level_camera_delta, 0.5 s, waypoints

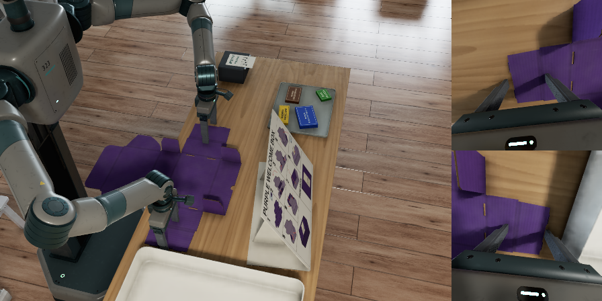R -235 1330 879, 0 100 5, -25 4 -97, 100. L -118 1330 1338, -2 100 -4, -24 -5 -97, 100. Base. Camera 1345, -3 73 68, 100 4 0

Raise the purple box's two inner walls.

R503504512501500499499 L496504488499500500499 B500500500
